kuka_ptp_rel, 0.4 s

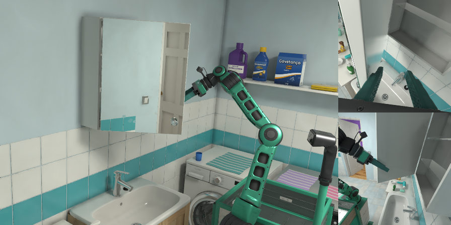R joints 16 -31 -58 67 20 79 125, 120 -523 1459, 45 -66 -60, -79 -61 8, 57. Camera 1523 412 1784, -80 -56 -22, -58 81 7

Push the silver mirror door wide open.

PTP_REL {A1 3.68, A2 -2.64, A3 14.34, A4 7.64, A5 3.02, A6 -1.27, A7 2.12}
